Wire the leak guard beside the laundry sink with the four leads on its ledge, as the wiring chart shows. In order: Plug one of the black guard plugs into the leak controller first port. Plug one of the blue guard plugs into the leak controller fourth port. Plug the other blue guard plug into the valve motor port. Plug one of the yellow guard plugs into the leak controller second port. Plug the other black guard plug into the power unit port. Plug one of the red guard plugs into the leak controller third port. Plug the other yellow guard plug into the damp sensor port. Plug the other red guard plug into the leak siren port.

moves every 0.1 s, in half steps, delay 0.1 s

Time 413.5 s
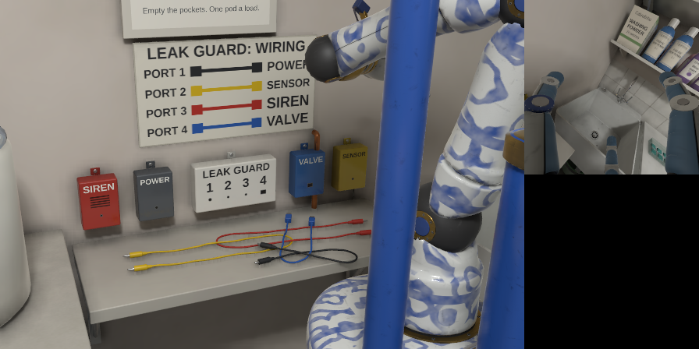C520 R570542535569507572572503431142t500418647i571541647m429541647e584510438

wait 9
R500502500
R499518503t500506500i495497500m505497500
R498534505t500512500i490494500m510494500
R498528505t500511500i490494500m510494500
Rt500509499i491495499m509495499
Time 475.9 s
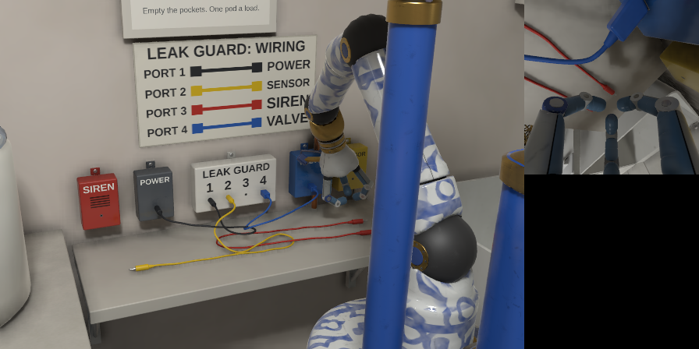C520 R552635578532593519580463548018t500483632i515508633m485509633e545534497

Rt500505504
Rt500514504
Rt500520495
Rt500524484
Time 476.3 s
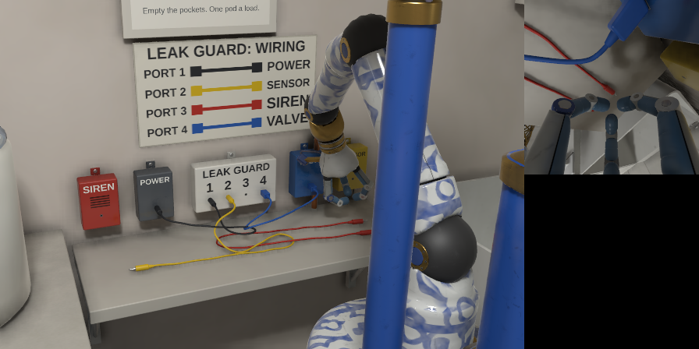C520 R552635577532593520580463548012t500492636i515508633m485509633e545533497

Rt500523481
Rt500520480
Rt500516481
Rt500510487
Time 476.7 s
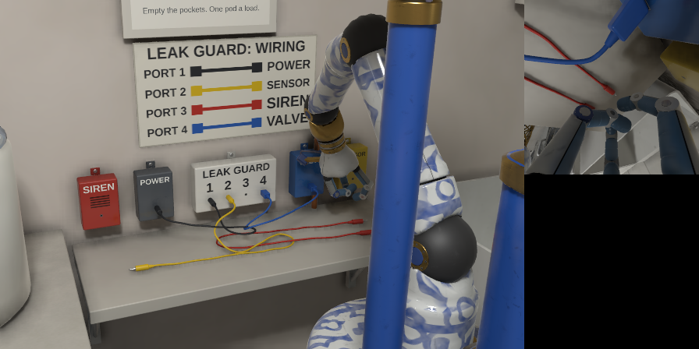C520 R552635577532593520580463548021t500521612i515508633m485509633e545533497

hold
hold
R500524500500498500500
R500550500
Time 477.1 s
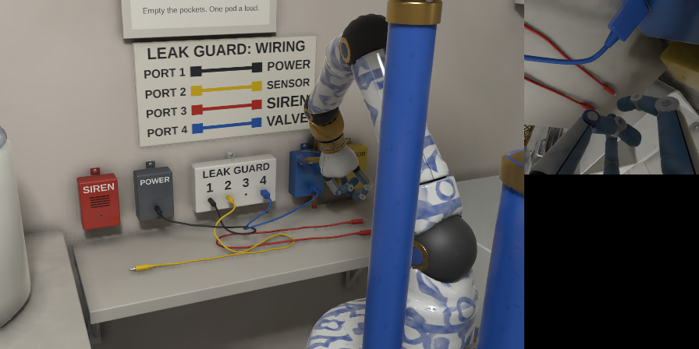C520 R552635577532593520580463548026t500528603i515508633m485509633e545533497

R501566502499496498500
R501566502
R500548500
R500528500
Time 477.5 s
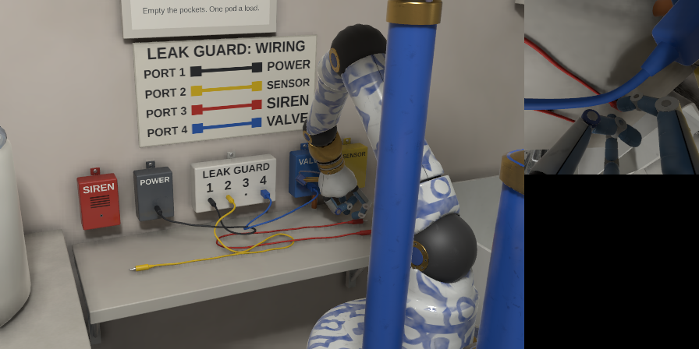C520 R552648578532593520578462549026t500528603i515508633m485509633e542538502

R501514497t500500499
R500508500t500500498
R500504500
hold
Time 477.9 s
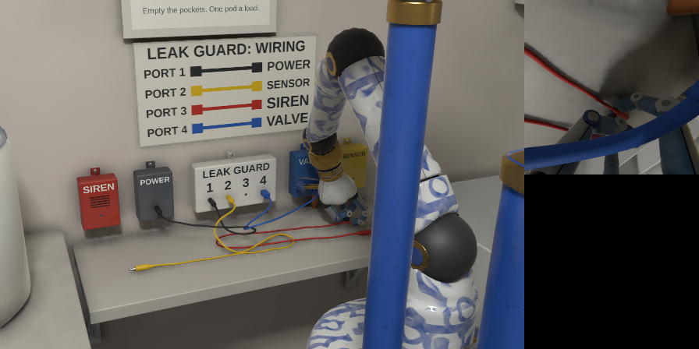C520 R552651577532593520578462549026t500528602i515508633m485509633e540540504

Rt500500501
hold
Ri491495502m509495502
Rt500500501i489494497m511494498
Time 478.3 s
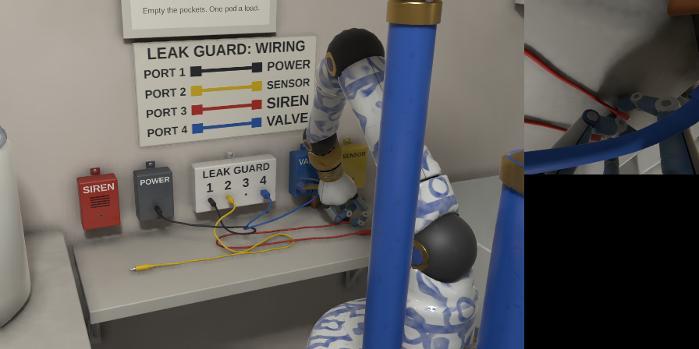C520 R552651577532593520578462549025t500528602i514508633m485509633e540540504

Ri488493493m515492487
Ri490494499m515492487
Rt500500498i485493486m515494486
Ri484495486m516497486
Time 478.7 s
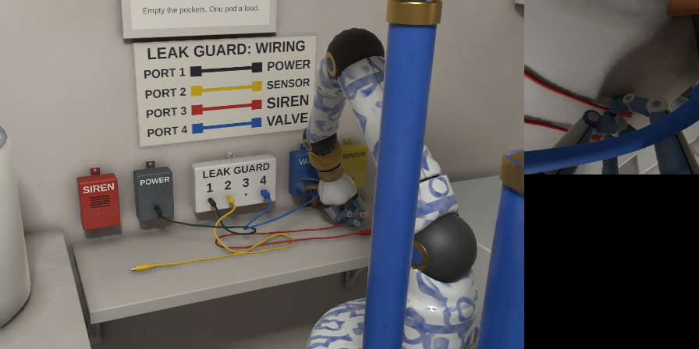C520 R552651578532593520578462549014t500528603i507501632m491501632e540540504

Ri485497487m517499486
Ri486499489m517500488
Rt500500501
hold
Rt500500502
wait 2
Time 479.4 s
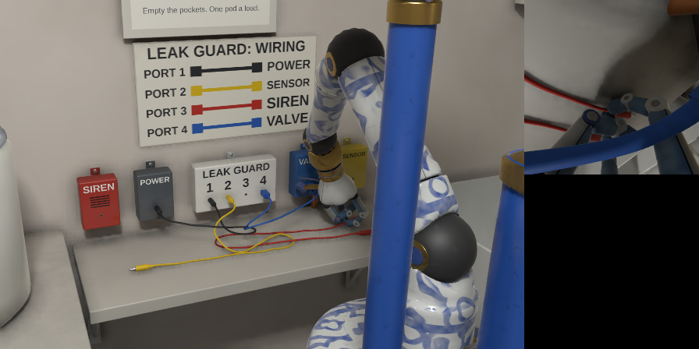C520 R552651577532593520578462549014t500529602i507499630m491499630e540540504

R497480499500496500500
R492456497500490500500
R480424492499478503500
R466402490497466504500
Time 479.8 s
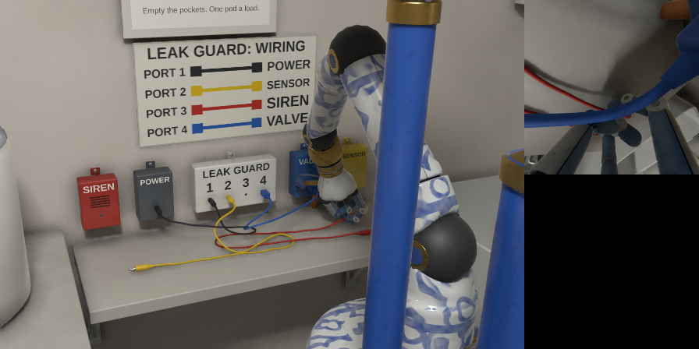C520 R552647577531593521577462552014t500528603i507499630m491499630e542538502

R454404485496454502500
R446422482496448502500
R439446482495444503500
R437464482495442503500
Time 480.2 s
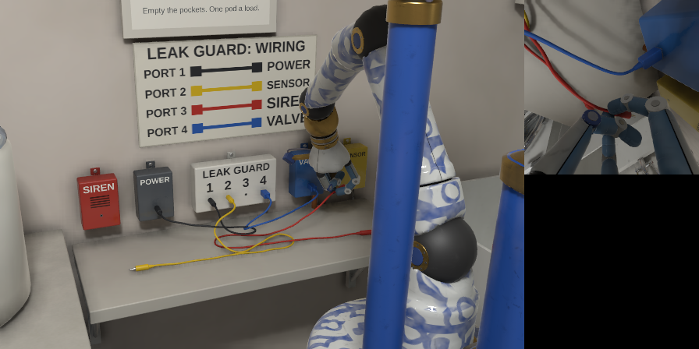C520 R543629574522593528558464573014t500529603i507499630m491499630e549529490

R435478482495442503500
R434486480496442502500
R431492479496442502500
R427498479495442503500
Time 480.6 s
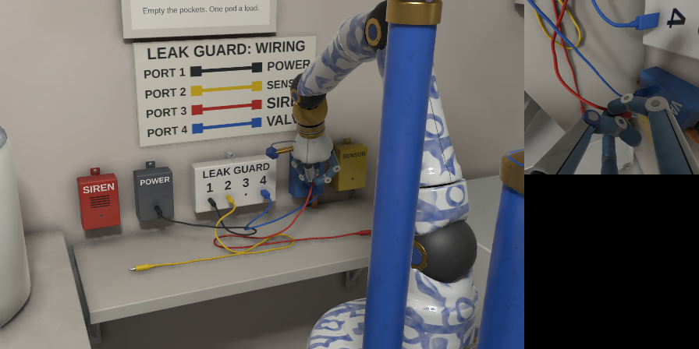C520 R529623570508594532523467592013t500528603i507499630m491499630e553526485

R418512475494444501500
R408528473496444500500
R401546472496448500500
R406558478496456500500
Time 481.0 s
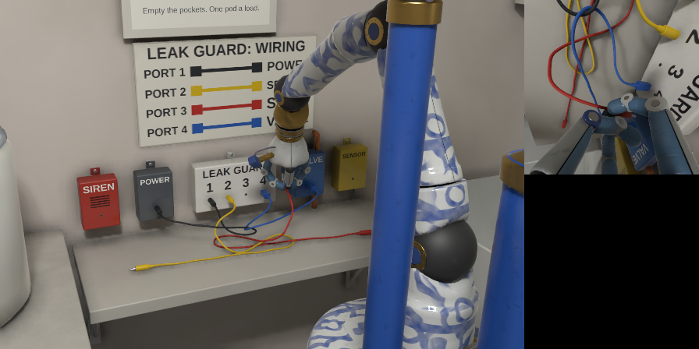C520 R512625565496595530484470594014t500529603i507499630m491499630e552526486

R432550499498474501500
R464534518499490503500
R487516518
hold
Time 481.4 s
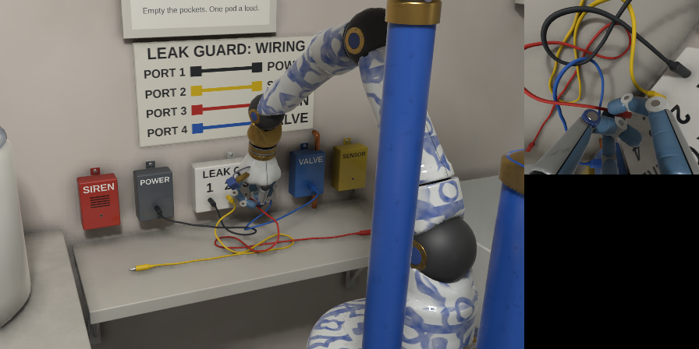C520 R497635564490596526465472589014t500529603i507499630m491499630e545531493

hold
hold
hold
hold
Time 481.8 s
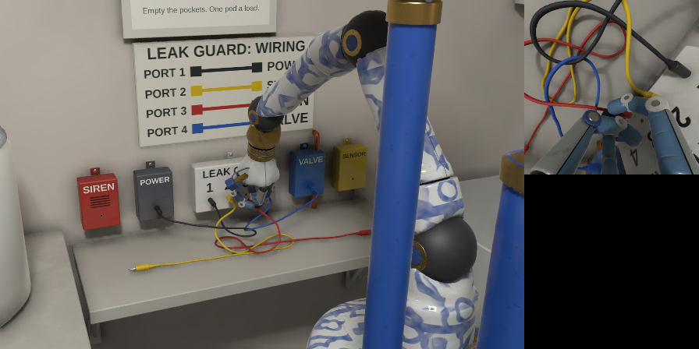C520 R496636565489596526465472589014t500529603i507499630m491499630e545532494

R497496504
R496492509499502498500
R496488511
R496490511497502499500
R498496510
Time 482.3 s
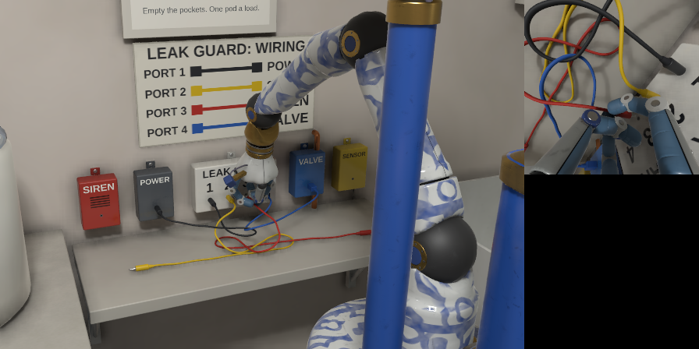C520 R496634566490596526466473590014t500529603i507499630m491499630e545532495

R500502509
R502504508
R502504508
R497502508
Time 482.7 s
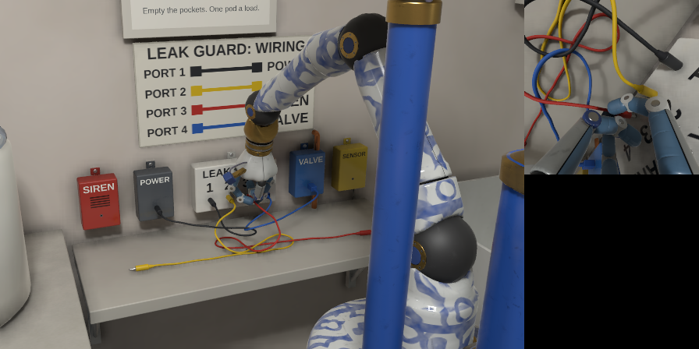C520 R496634568491596525466474590013t500528603i507499630m491499630e544533496

R495498507
R494498510
R492498515
R492500520
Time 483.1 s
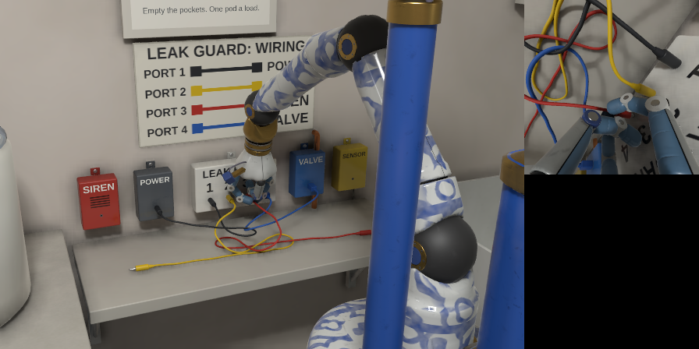C520 R495634569491596525466474590014t500529603i507498629m491499629e544534497

R492502520
R491500522
R491500522
R492502520
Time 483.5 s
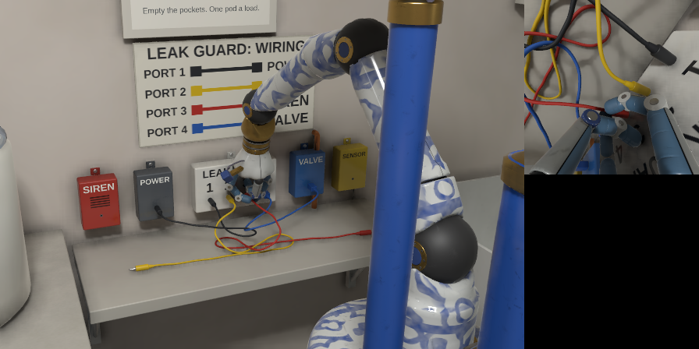C520 R494634571491597524466474590016t500528603i508494627m491495627e543536499

R494504519t500500494
R495504516t500500494
R496504511t500500493
R497500504t500501491
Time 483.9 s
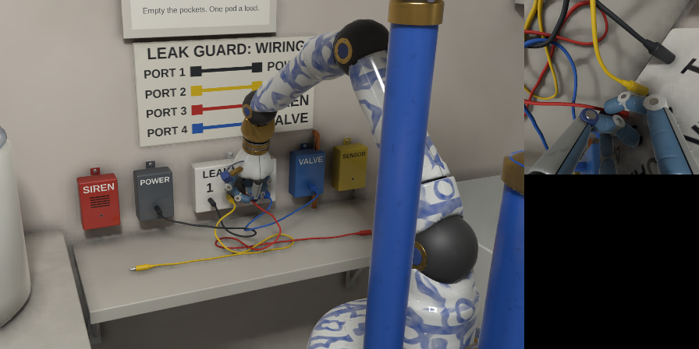C520 R494635572490596526466473590014t500525601i508494627m492495627e543536500

R501496497t500501491
R503496492
R504496489
hold
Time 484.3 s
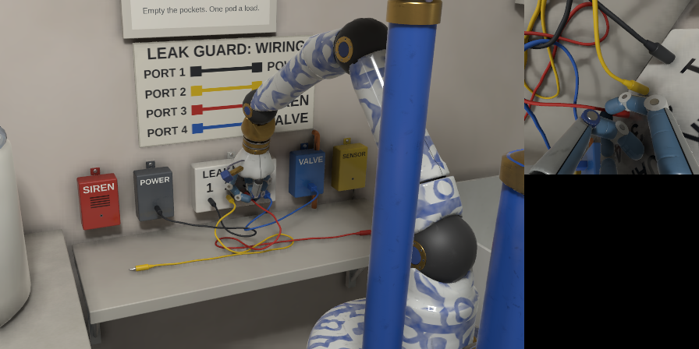C520 R494634572490596525466473590013t500526590i508496628m492497628e543535499

hold
hold
R499498503t500491525i499506504m501503504
R498498505t500465541i505510504m495507504
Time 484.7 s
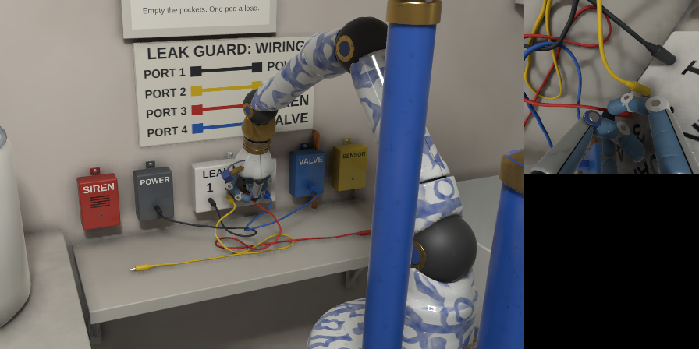C520 R494634571491596525466474590012t500526590i508499629m492500630e543535498

R498494505t500461536i510511504m491510504
R499494503t500470518i510512502m491511502
R501488497t500480508i504507501m495509501
R502484490500498500500t500485506i501504500m500502499
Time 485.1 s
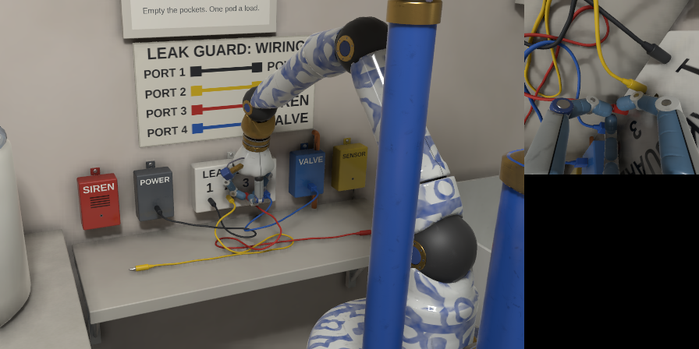C520 R494633571490596525466473590017t500489630i517509633m483510634e543535498

R495482476500488500500t500489504m502498499
R484482459502476499500i499499499m503497499
R464486447503460501500t500503499i498497499
R446494442503446501500t500506498
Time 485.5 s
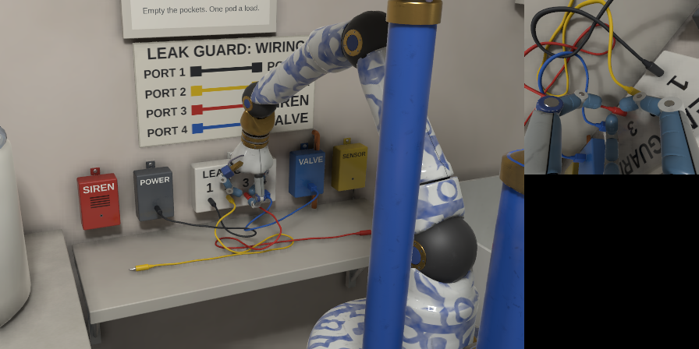C520 R492629565488596525455472585025t500476635i516511633m485509633e545532495

R437498442502438504500
R437500442502436504500t500503499
R437500442502436504500
R435500443502436504500
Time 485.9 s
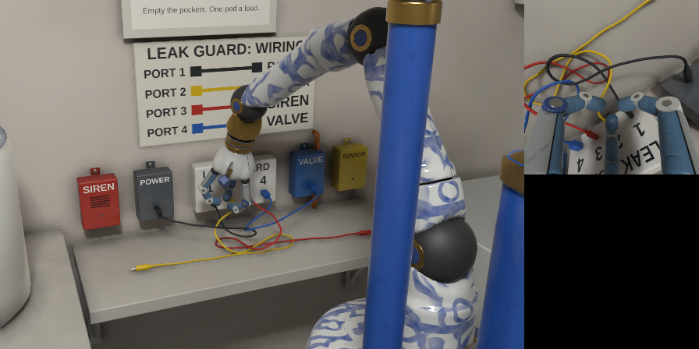C520 R479628553476595519424470557018t500482633i515509632m485509633e547530493

R434500441500436504500
R435502443498436505500
R433504442498436505500
R433508442499436507500e490524539
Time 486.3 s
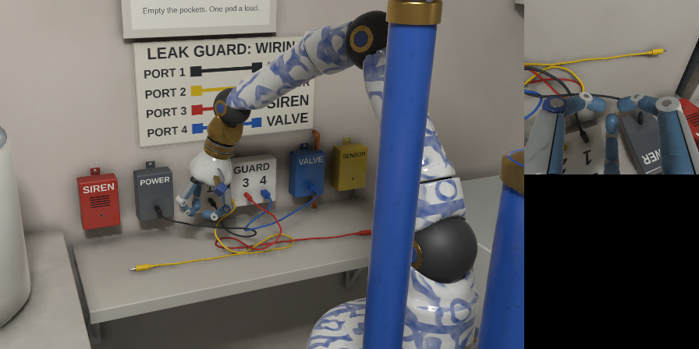C520 R465629540468594506407467517018t500483632i515509632m485509633e547532496

R429516435499438507500e481532543
R427524436498440505500
R439526446497452504500
R456522462499468503500
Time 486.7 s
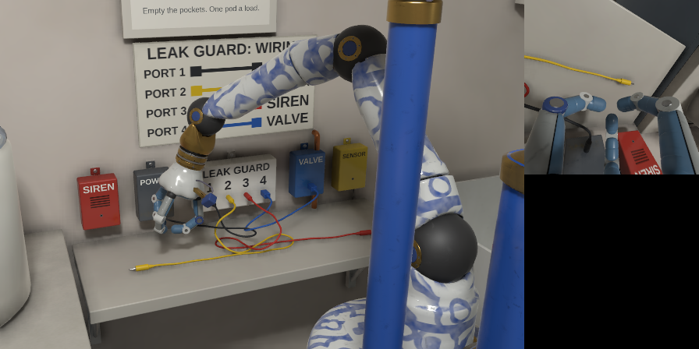C520 R452632528465593493409464481018t500483632i515509632m485509633e542539504

R478514480499484503500
hold
hold
R502498499
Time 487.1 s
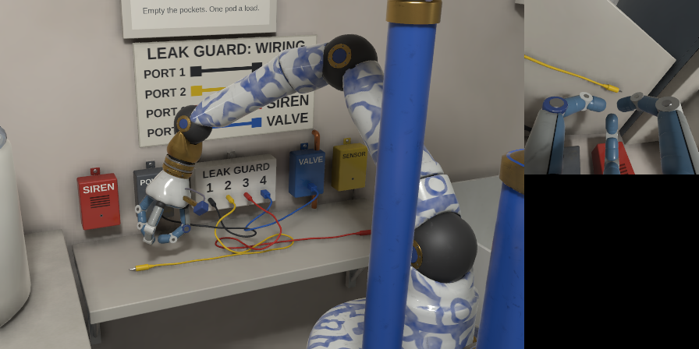C520 R446635522465593487413463467018t500483632i515509632m485509633e538543507

Rt500505504
Rt500514504
Rt500520495
Rt500524484
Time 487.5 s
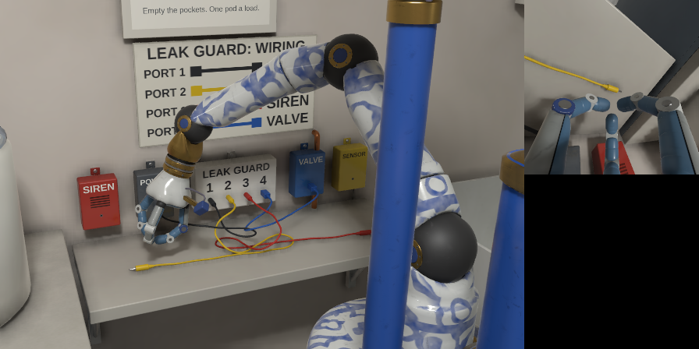C520 R446635522465593487413463468012t500492636i515509632m485509633e539543507

Rt500523481
R500500500t500520479
Rt500516481
Rt500510487
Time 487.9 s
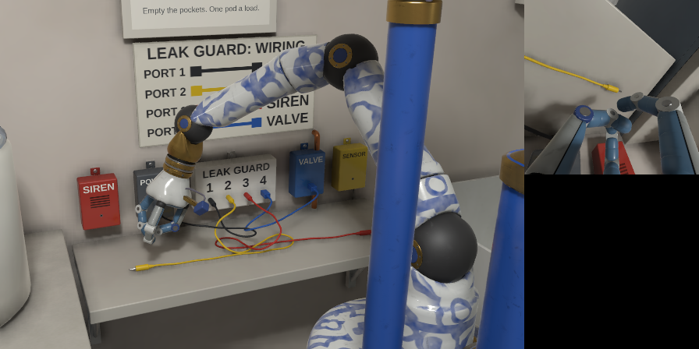C520 R446635522465593487413463468021t500521612i515509632m485509633e539543507

hold
hold
R500524500
R499548498
